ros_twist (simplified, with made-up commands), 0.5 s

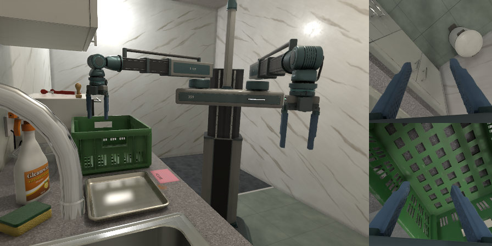R 495 -594 196, 0 -1 -100, 4 100 -1, 68. L 797 154 196, 1 0 -100, 4 100 0, 63. Camera 1477 -93 359, -98 -11 -17, -12 99 3

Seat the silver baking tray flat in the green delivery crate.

right_twist: {linear: {x: 0.097, y: 0.074, z: 0.000}, angular: {x: -0.04, y: -0.10, z: -0.45}}
right_gripper: {position: 0.035}
left_twist: {linear: {x: 0.040, y: -0.186, z: 0.000}, angular: {x: 0.04, y: -0.09, z: -0.46}}
left_gripper: {position: 0.032}
